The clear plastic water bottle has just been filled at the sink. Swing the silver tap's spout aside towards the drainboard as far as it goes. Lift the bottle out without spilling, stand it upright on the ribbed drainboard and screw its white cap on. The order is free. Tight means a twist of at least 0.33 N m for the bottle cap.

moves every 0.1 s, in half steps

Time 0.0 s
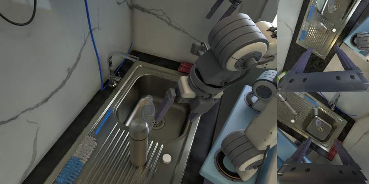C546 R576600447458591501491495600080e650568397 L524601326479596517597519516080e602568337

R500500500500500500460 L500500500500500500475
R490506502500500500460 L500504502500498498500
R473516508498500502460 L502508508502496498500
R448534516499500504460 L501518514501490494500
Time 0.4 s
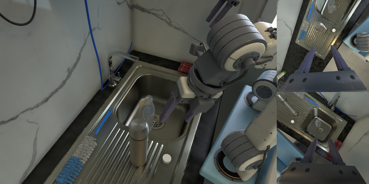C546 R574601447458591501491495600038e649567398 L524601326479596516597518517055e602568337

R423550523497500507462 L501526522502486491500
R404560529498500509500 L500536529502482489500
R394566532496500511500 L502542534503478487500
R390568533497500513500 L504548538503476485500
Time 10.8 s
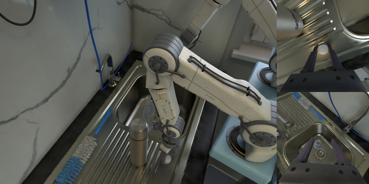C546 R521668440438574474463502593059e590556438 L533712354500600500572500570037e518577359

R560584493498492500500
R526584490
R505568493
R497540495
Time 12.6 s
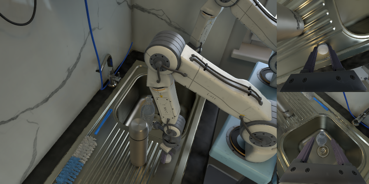C546 R527685438439574471460502592059e583568445 L533709354500600500572500570037e519573359

R449560474501500504500 L490404519
R449562474 L487394523
R454554477 L485396526
R461542482500500502494 L488408519
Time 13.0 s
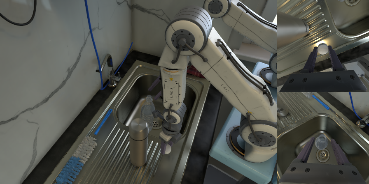C546 R518695434438573471460502592059e575578443 L531693357500600500572500570037e532556356

R473530488 L491424514
R484518493500500500494 L496440509
R491512496 L497450507
R493510495500500500494 L499454504
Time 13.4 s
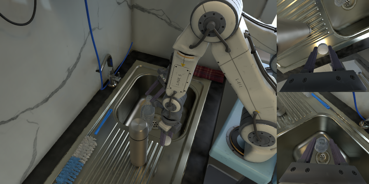C546 R515699432437572471460502592047e572582442 L530683359500600500572500570037e543546352

R491510496 L498454502
R493506497500500500494 L498434502
L498406502
R500500500500500500494 L500382500
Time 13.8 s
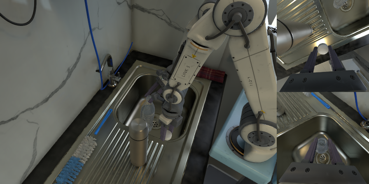C546 R513700432437573471460502592035e571583441 L530671360500600500572500570037e554539348

L500372498
R500500500500500500494 L497370495500498500500
L492370490500496500500
L474384477500490500500
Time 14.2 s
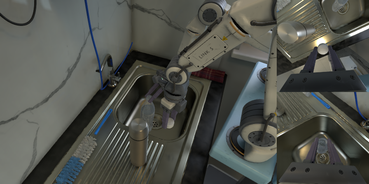C546 R514700432437572471460502591030e571584441 L529650359499600501571500570037e574531337

L456402461500482498500
L448432452500480498500
L451456454500480498500
L466476469
